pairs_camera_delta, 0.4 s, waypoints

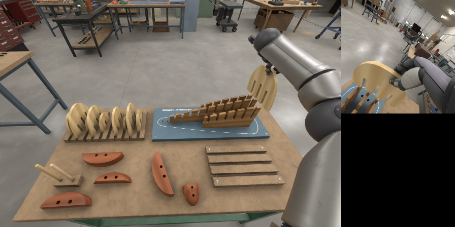R 417 -170 570, 18 43 89, 98 -16 -12, 7, tips 12 26 104, 19 46 105, 5 46 105, -8 36 47. Base. Camera 649, 0 -69 -72

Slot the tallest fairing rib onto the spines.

position x=+3 y=+4 z=+8 rotation rx=+3.5 ry=-1.5 rz=+2.8 grip=-7 thumb thumb_x=+4 thumb_y=+17 thumb_z=-6 index index_x=-2 index_y=-11 index_z=-5 middle middle_x=+0 middle_y=-6 middle_z=-3 ring ring_x=+0 ring_y=+0 ring_z=+0
